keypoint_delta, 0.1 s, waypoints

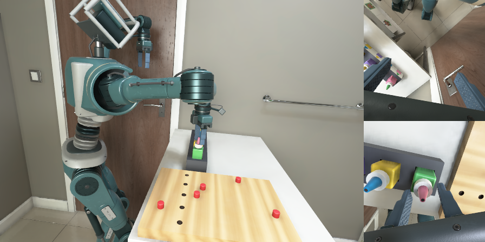R 101 336 828, 0 100 0, 32 0 -95, 44. L -202 51 1130, 0 100 0, -47 0 88, 110. Base. Camera 479, 2 29 96, 100 -7 0

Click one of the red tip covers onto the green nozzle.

R520469481496500499505500502 L500500500500500501499501501 B500500500
